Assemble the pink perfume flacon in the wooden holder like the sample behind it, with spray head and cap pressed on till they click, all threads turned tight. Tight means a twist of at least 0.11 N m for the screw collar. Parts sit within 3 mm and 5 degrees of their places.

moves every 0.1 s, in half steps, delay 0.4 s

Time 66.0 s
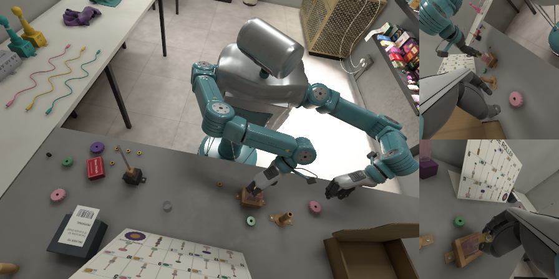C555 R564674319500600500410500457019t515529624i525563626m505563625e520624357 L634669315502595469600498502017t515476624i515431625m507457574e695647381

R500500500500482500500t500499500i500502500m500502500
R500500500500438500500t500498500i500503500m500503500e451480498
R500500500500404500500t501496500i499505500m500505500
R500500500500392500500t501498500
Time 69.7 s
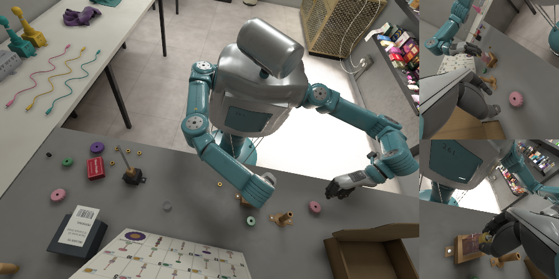C555 R564675319499600500583501556019t515529624i525563626m506563625e501639354 L634669315502595469600498502017t515476624i515431625m507457574e695647381

R500500500499600497500e448456522
R502500501501598498500
R502500501501596498500e494458509
R500500500501598498500e513476499
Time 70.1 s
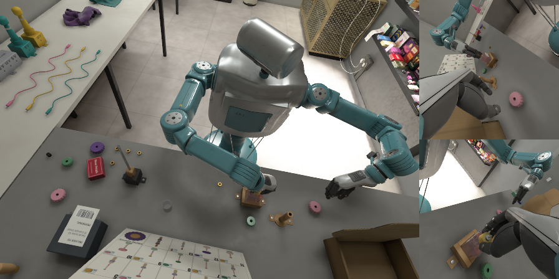C555 R564675319499600500600501493018t515530624i525563626m505563625e481636359 L634669315502595469600498502017t515476624i515431625m507457574e695647381

R501500498501604498500
R501500498501608498500
R501500498500610500500
R501500498500612500500e590470484
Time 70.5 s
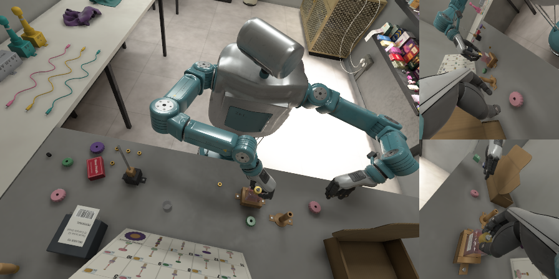C555 R564675319499600500572500431018t515530624i525563626m505563625e479628361 L634669315502595469600498502017t515476624i515431625m507457574e695647381

R501500498500612500500e603468490
R500500500500612500500
R500500500500612500500
R500500500500604500500e595510499
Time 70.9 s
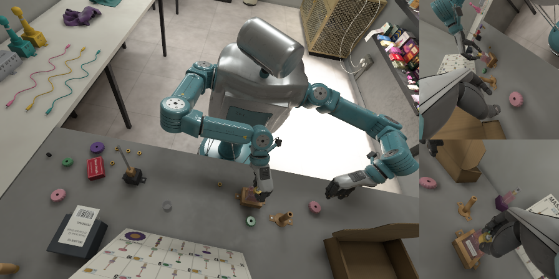C555 R564675319500600501493501400018t515530624i525563626m505563625e493623358 L634669315502595469600498502017t515476624i515431625m507457574e695647381

R502500501499582502500i497486495
R499500502499556502500
R499500502500528500500
hold
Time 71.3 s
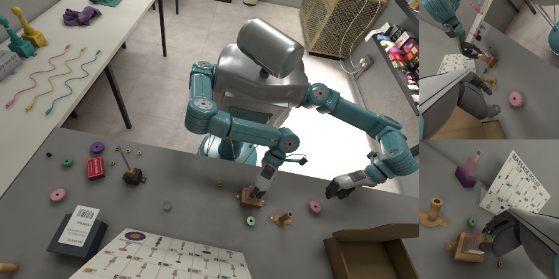C555 R564675319501600500430501429018t515530624i525563626m505563625e514622357 L634669315502595469600498503017t515476624i515431625m507457574e695647381

hold
R500500500500500500500t502516495i498491497m500493497
R500500500500502500500t500504499i499498499m500498499
Rt500499500i500501500m500501500
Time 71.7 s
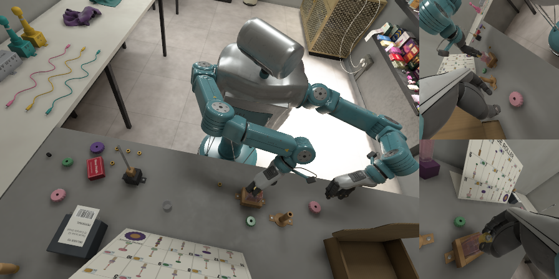C555 R564675319500600500410500457018t515530624i525563626m505563625e520623357 L634669315502595469600498502017t515476624i515431625m507457574e695647381

R500500500500494500500t500499500i500501500m500502500
R500500500500456500500t500499500i500502500m500502500
R501500498500416500500t500498500i500502500m500503500
R498500499500394500500t500497500i500504500m500503500e412480499
R498500499500390500500t500497500i500503500m500501500
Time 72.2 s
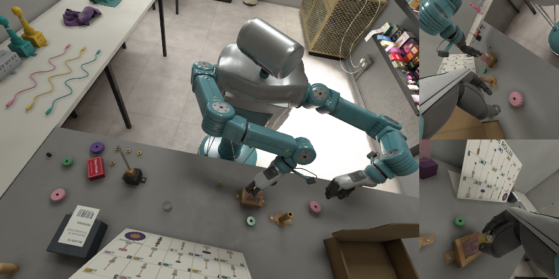C555 R564675319500600500410500457022t514527624i525564626m505565625e520623357 L634669315502595469600498502017t515476624i515431625m507457574e695647381

R499498502500390500500
R499500502500390500500t501500500i500502500m501500500e398508513
R500500500502390501500i499501500m501501500
R500500500502390501500
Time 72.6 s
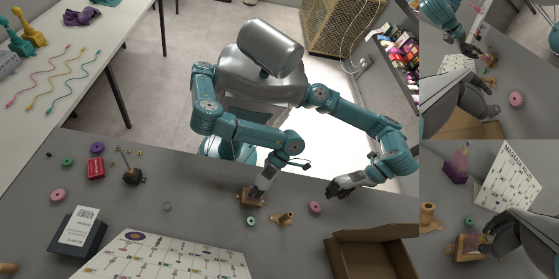C555 R564675319500600500450500414028t514525624i525567626m505568625e503620357 L634669315502595469600498502017t515476624i515431625m507457574e695647381

R500500500501394498500e431534516
R498500499501398498500
R499500497500402500500
R500500496500404500500
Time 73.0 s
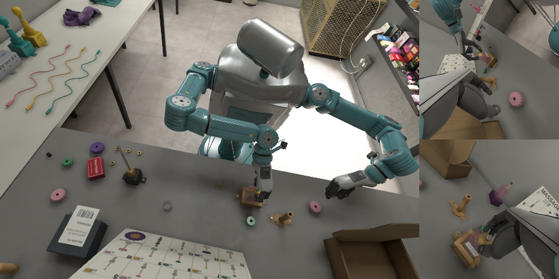C555 R564675319499600500527500404029t515524624i524569626m506568625e484624360 L634669315502595469600498502017t515476624i515431625m507457574e695647381

R501500498500402500500
R500502500500396500500
R500502500500392500500
R500500500500390500500
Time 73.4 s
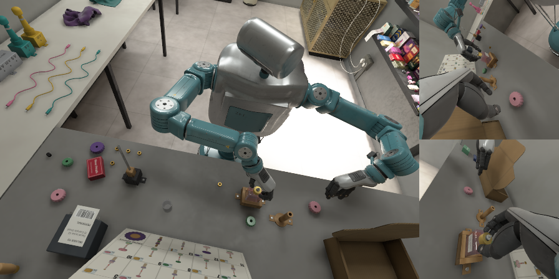C555 R564675319499600500584500446030t515524624i524569626m506569625e478632361 L634669315502595469600498502017t515476624i515431625m507457574e695647381

R502500501500400500500
R502500501499422502500
R499500502499448502500
R499500502499476502500
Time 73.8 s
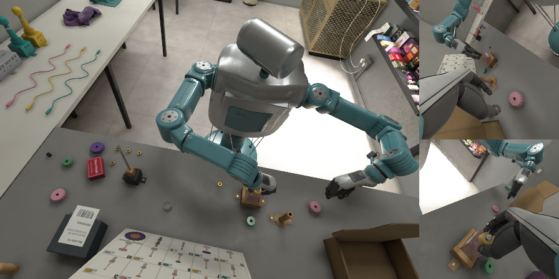C555 R564675319500600500596500528030t515524624i524569626m506569625e490640356 L634669315502595469600498502017t515476624i515431625m507457574e695647381

R500500500
R499500497499500502500
hold
R500500500
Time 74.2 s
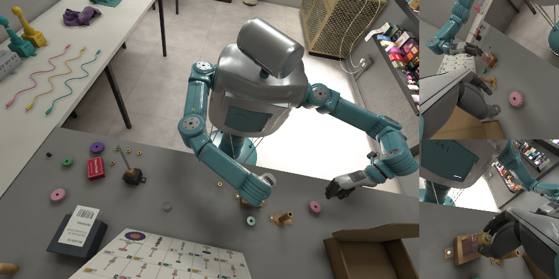C555 R564675319501600501578499563030t515524624i524569626m506569625e504639354 L634669315502595469600498502017t515476624i515431625m507457574e695647381

Rt500505500i500493499m500496500
hold
Rt500505500i500494500m500496500
Rt500499500i500501500m500496500
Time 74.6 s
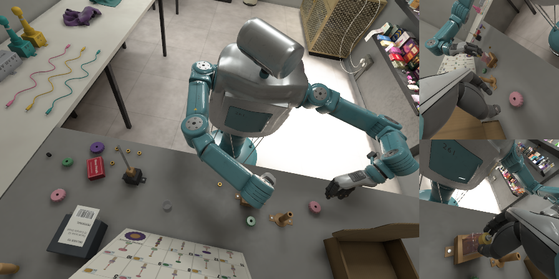C555 R564675319500600500577500564030t515524624i524569626m506569625e505639354 L634669315502595469600498502017t515476624i515431625m507457574e695647381

Rt500499500i500501500m500498500
Rt501510497i499495498m500497498
Rt501519495i499490498m500493497
Ri499491498
R500500500500518500500t501519494i498490497m500492497
